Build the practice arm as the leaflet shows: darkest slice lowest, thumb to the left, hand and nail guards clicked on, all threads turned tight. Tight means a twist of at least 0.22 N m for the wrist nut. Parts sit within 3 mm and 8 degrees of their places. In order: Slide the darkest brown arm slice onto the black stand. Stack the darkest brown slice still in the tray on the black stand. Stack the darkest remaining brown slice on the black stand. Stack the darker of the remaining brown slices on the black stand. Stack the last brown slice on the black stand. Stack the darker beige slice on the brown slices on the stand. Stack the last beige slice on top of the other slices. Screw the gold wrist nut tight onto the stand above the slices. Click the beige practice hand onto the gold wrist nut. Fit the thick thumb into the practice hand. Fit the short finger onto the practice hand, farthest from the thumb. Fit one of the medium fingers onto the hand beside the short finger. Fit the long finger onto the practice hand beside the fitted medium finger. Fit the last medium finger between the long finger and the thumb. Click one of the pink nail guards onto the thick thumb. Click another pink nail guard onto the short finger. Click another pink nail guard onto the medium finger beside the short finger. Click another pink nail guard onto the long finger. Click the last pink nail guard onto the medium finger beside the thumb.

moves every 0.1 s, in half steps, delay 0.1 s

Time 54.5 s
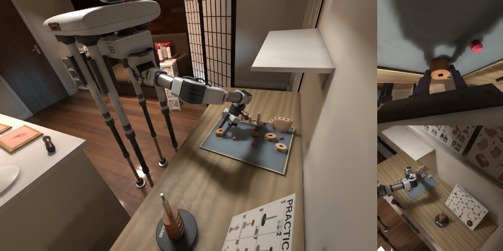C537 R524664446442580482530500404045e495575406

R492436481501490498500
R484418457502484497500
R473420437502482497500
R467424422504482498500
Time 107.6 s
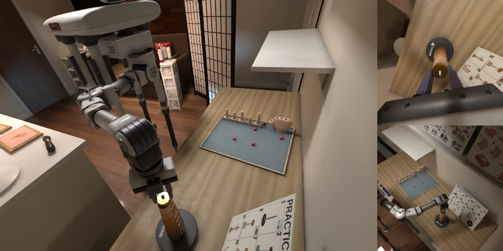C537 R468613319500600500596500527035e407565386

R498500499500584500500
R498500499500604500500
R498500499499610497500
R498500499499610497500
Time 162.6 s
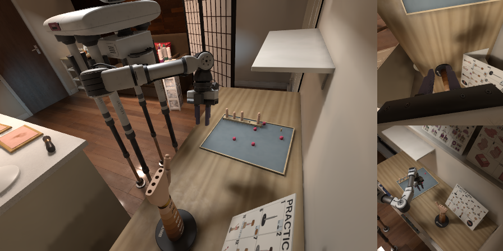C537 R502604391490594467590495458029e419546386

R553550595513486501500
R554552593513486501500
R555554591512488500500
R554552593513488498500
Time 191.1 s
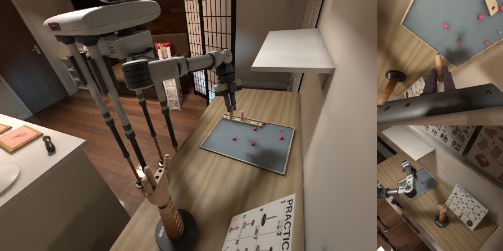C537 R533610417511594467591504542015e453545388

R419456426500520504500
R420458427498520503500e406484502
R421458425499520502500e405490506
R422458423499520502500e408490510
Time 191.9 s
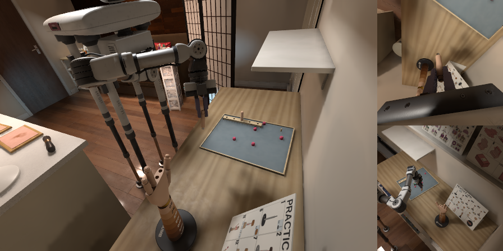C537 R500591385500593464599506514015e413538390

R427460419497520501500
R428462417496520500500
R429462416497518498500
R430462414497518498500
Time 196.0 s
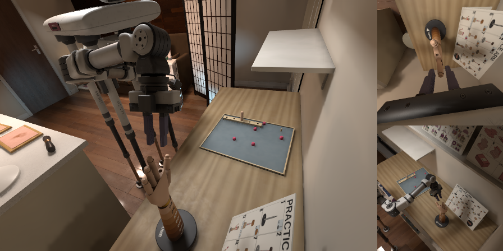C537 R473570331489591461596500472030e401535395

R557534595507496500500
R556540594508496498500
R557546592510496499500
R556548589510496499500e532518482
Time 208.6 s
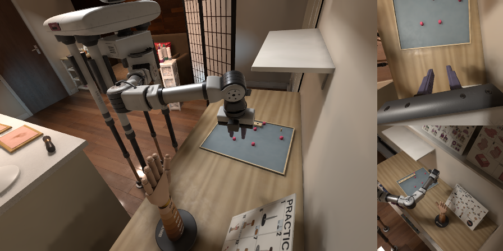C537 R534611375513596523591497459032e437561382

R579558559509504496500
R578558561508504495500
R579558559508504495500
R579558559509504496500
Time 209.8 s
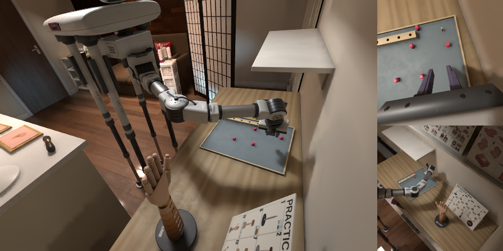C537 R583647413523589540587500451032e478585395

R581542563509504496500
R574534556508504495500
R559524542505504496500
R535510523504502498500
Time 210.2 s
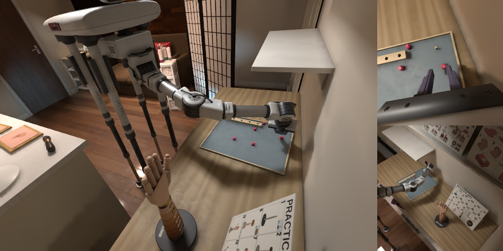C537 R599656425526586545586501449032e494591409

hold
hold
hold
R500500500
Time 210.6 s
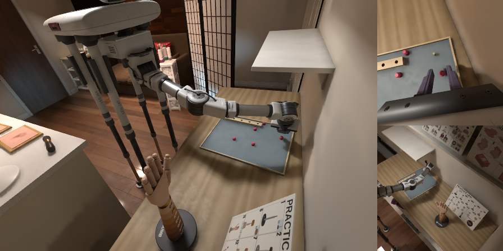C537 R602656427527585546586501448032e498592414

R500504500
R499518497
R499536497
R500544500
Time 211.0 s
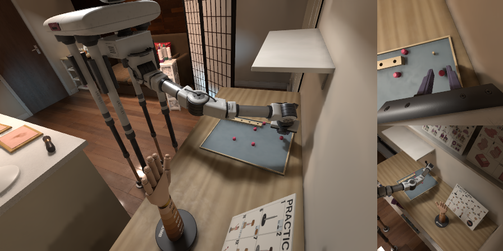C537 R602659427527585546586501448032e498592414

R500540500
R500522500498500499500
hold
hold
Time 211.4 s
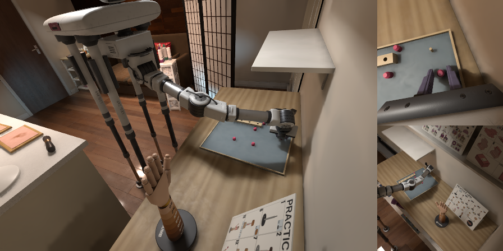C537 R602665427527585545586500448032e499596417

R500500500500500500469
hold
hold
hold
hold
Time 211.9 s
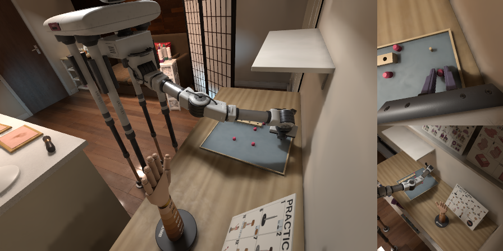C537 R602665427527585545586500448018e499596416

hold
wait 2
R504472486
R501444471
R482424452499500502500
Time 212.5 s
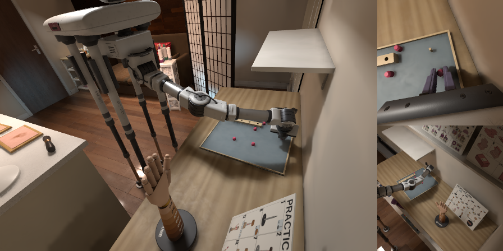C537 R602662425527585545586500448017e499595416

R459424440498500503500
R440426433497500510500
R429432436493500515500
R425434439490502517500
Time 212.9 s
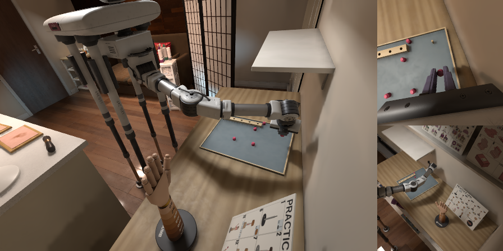C537 R593646413524587543585502448017e492587406

R422436439490502517500
R419438440491502515500
R417440441489502514500
R416440442488502512500
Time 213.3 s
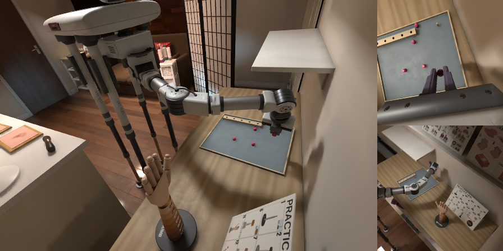C537 R577633400515592536584507446017e481577396

R416440442488502512500
R416442442489502510500e433448472
R416442442488502509500
R415444444487504506500
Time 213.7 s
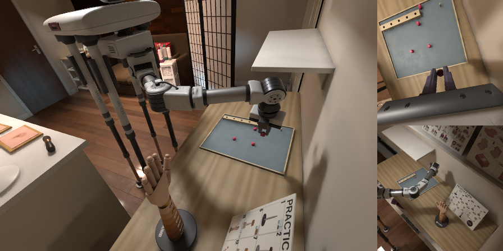C537 R559620388509596527582508444017e467567388

R415444444487504506500
R413444443486504503500
R413446443486504503500
R412448445486504501500
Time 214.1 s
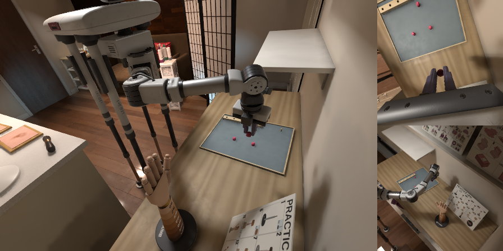C537 R541609376507598517580504441017e451558384

R413446448486504501500
R411448447485504498500
R411450447485504498500
R410450448484504495500
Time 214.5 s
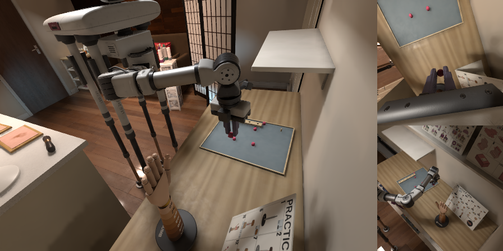C537 R522598364508599506579497438017e433550384

R409452450483506494500
R406454451484506492500
R405456452484504492500
R403460456483504490500
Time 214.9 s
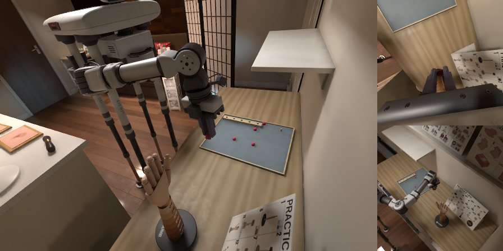C537 R503587354513599493576486436017e414545387

R403466463484504488500
R413484478486504489500
R431502494489504491500
R462506501493502496500
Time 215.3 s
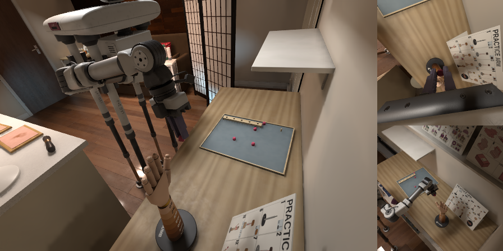C537 R484582348521596482572472437017e394544395

R487502502497500498500
hold
hold
R485502486503500499500
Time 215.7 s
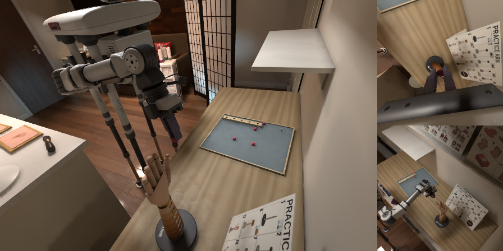C537 R481583348522595479571469437017e388546397

R470506475504500500500
R469516470505502499500
R477524472505502499500
R487524478
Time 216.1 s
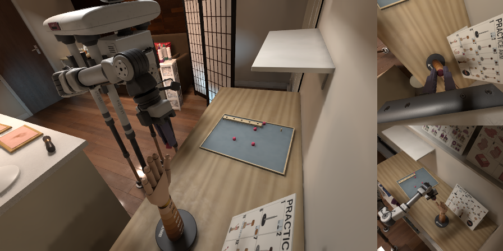C537 R476585343523596482571471436017e386548398

R495520485
R497518489
R496516491
R497510493
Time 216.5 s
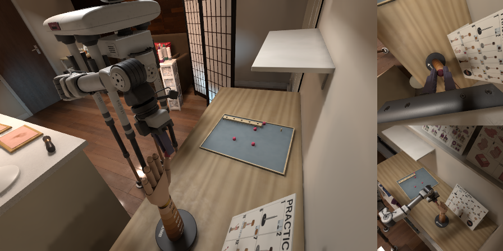C537 R474589340523596483571472435017e386551397

hold
hold
R499508497
R500512496
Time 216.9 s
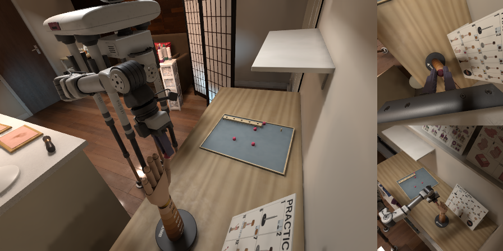C537 R474590340523596483571471435017e386551397

R500516496
R501520494
hold
hold
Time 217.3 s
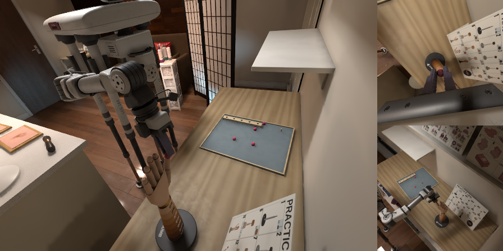C537 R474590340523596483571471436017e386552397

hold
R498522492
R498524492
R499524490
R499524490
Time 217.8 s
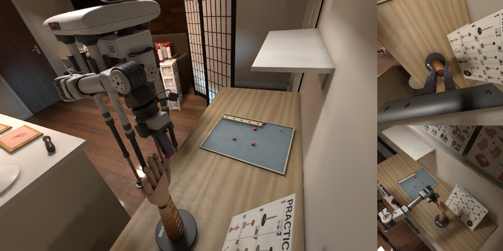C537 R475590340524596483571471436017e386552397

hold
hold
hold
R499514495
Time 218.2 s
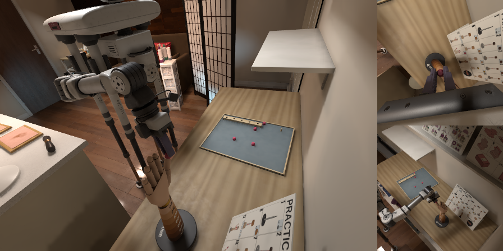C537 R475590340524596483571471436017e386552397

R498506499501500503510
R500504500
hold
hold
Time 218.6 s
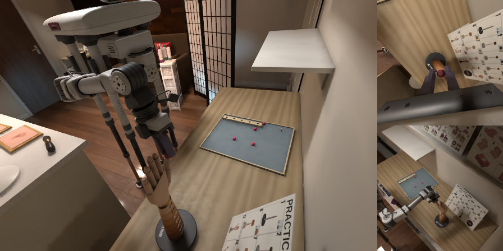C537 R474591339523596483571472436027e386552397

hold
hold
hold
R506474517
R513450540500500500504
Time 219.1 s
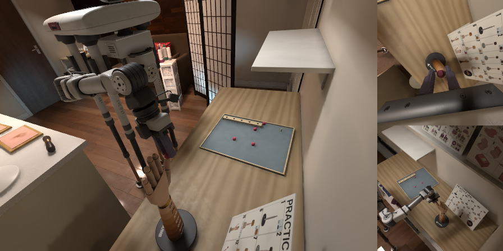C537 R475591340523596483571472436027e386552397

R525448564501498503500
R535468577502494504500
R548506580501490505500
R553540579503490507500
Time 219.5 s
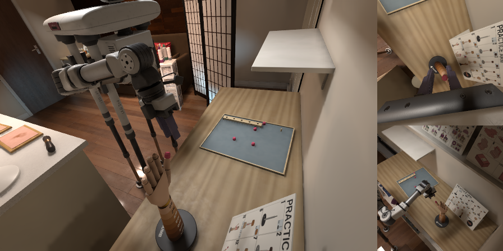C537 R479582351522596484573473437031e387545398

R556562578503490507500
R555568575503490507500
R553572571503488507500
R552572569503488507500
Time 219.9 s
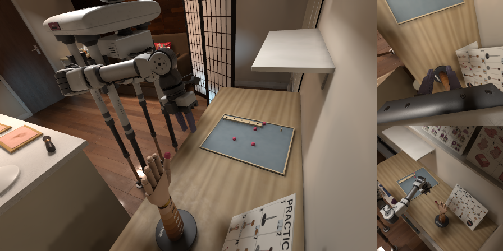C537 R491593368518597487578478442031e392546395

R553574567503490507500
R553574567503490507500
R553574567503490507500
R553574567503488507500
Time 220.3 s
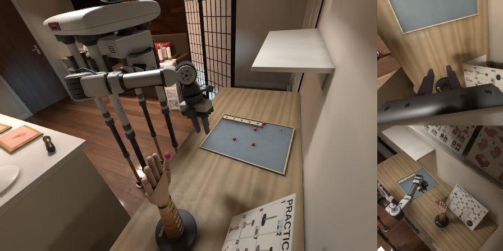C537 R502608382514599490584483448031e403550389

R553574567503488507500
R553574567504490505500
R553574567504490505500
R553574567503490507500
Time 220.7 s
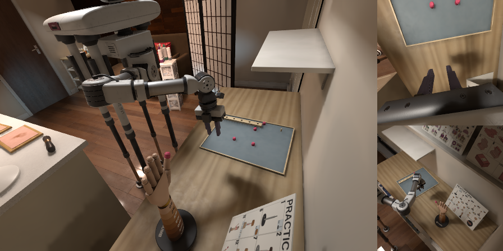C537 R513624396510599493588488455031e419555384

R553574567503488507500
R555572568504488505500
R554570570504490505500
R556568571504490505500
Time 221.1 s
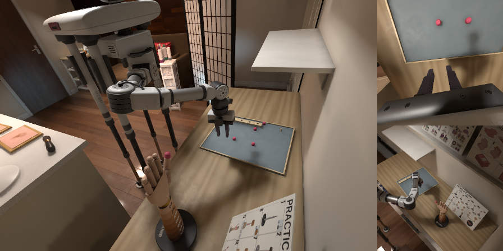C537 R524640410505600496592494462031e438562382

R557564572504490505500
R557558572504490505500
R550544568502490504500
R542530555502492504500
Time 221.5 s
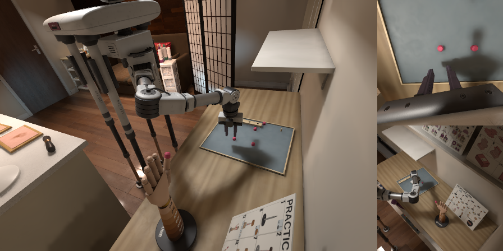C537 R536653425501600499595499468031e458571385

R524514533502496501500
hold
hold
hold
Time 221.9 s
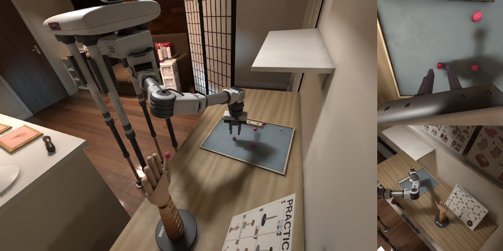C537 R542657433499600500596501472031e467574389

R500520500
R498538499e499528502
R498546499
R498540499
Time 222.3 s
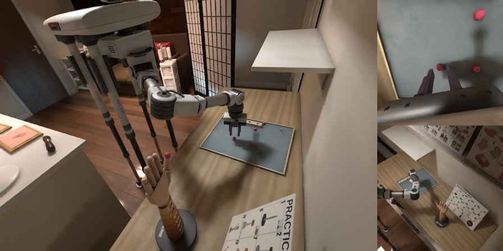C537 R542661433500600500596500472031e467577389

R500524500
hold
R500500500
R500500500498500499469
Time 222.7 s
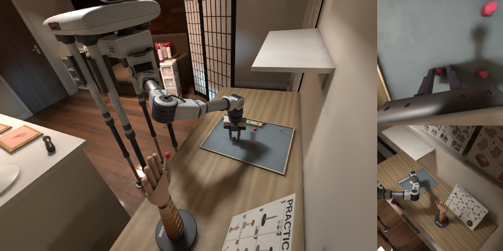C537 R541667433500600501596500472031e467580389

hold
hold
hold
hold
